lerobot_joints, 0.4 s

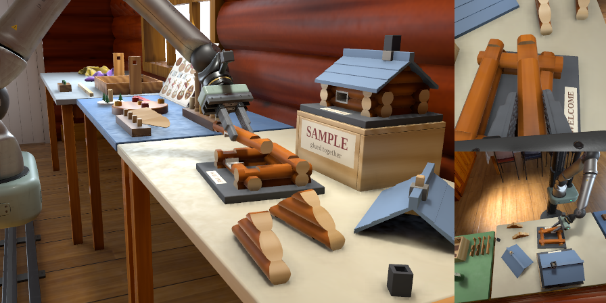R joints -23 34 -33 107 -45 45 -66, 546 -191 104, 6 -74 -67, -100 -7 0, 29. Torso joints 387. Base. Camera 116 -1075 317, 40 88 -25, 91 -41 1
{"j1.pos": -22.6, "j2.pos": 33.5, "j3.pos": -32.9, "j4.pos": 107.2, "j5.pos": -44.8, "j6.pos": 44.8, "j7.pos": -65.8, "grip.pos": 26, "t1.pos": 387.5, "forward.pos": 0.0, "left.pos": 0.0, "turn_left.pos": 0.0}

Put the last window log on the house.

{"j1.pos": -20.4, "j2.pos": 38.8, "j3.pos": -33.3, "j4.pos": 103.6, "j5.pos": -39.9, "j6.pos": 50.6, "j7.pos": -61.6, "grip.pos": 0, "t1.pos": 387.5, "forward.pos": 0.0, "left.pos": 0.2, "turn_left.pos": 0.0}
